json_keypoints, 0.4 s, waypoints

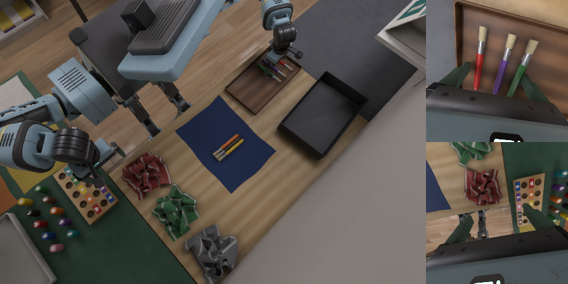R 336 -351 240, 0 0 -100, 0 -100 0, 110. L 390 470 26, 0 9 -100, 3 -100 -9, 110. Base. Camera 701 -241 1004, -23 23 -94, 70 71 0
{"right": {"points": [336.0, -351.2, 359.5, 336.0, -286.1, 239.5, 336.0, -416.1, 239.5]}, "left": {"points": [390.0, 459.3, 145.0, 391.5, 405.3, 19.7, 387.6, 534.7, 31.3]}, "base": [0.0, 0.0, 0.000]}

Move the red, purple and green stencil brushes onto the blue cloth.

{"right": {"points": [336.1, -351.2, 359.5, 336.2, -286.2, 239.5, 336.2, -416.2, 239.5]}, "left": {"points": [390.7, 469.3, 137.3, 391.8, 405.0, 16.9, 388.0, 534.9, 17.7]}}
